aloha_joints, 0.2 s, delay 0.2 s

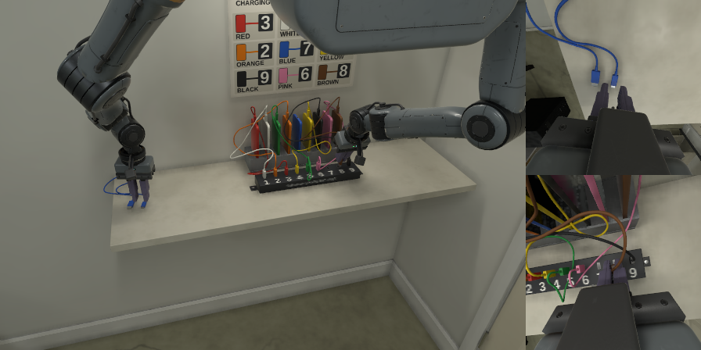R joints -12 9 -17 86 6 -44 15, 429 -207 855, 50 0 -87, -1 -100 0, 7. L joints 24 37 -43 50 -52 -30 55, 423 419 822, 0 0 -100, -26 -97 0, 20. Torso joints 748. Base. Camera -553 337 1514, 80 -23 -56, -27 -96 1
[0.424, 0.651, -0.744, 0.864, -0.913, -0.529, 0.954, 0.21, -0.202, 0.165, -0.296, 1.499, 0.106, -0.760, 0.266, 0.08, 0.748, 0.000, 0.000, 0.000]

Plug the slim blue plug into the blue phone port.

[0.426, 0.607, -0.769, 0.750, -0.835, -0.478, 0.876, 0.21, -0.168, 0.156, -0.302, 1.450, 0.112, -0.748, 0.261, 0.00, 0.748, 0.000, 0.000, 0.000]
